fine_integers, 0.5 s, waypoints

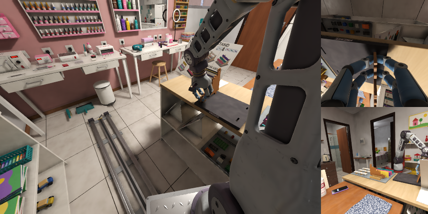R 792 -136 50, 1 -40 -92, 80 55 -23, 0, tips 19 -6 146, 18 9 146, -18 8 146, -18 -7 145. Base. Camera 333 178 407, 75 -11 -66, -14 -99 0
79153,-13601,5029,12984,25935,-5297,0,1863,-597,14554,1842,879,14598,-1842,791,14582,-1842,-697,14536,0,0,0

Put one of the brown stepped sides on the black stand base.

79231,-13483,4533,13076,25499,-3988,0,1763,2304,12654,1842,-3513,11101,-1842,-3434,11236,-1842,3404,11359,-38,-32,3
